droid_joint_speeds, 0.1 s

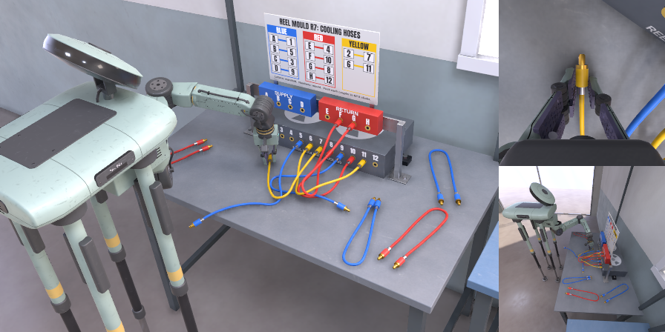R joints -43 101 92 118 -87 -86 -105, 681 -97 22, 18 10 -98, 49 -87 0, 16. Torso joints 614. Base. Camera -596 -1094 1210, 61 52 -60, 59 -80 -11

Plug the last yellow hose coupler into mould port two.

[-0.02, 0.05, -0.10, 0.00, -0.09, -0.06, 0.02, 1.00, 0.001, 0.000, 0.000, 0.00]
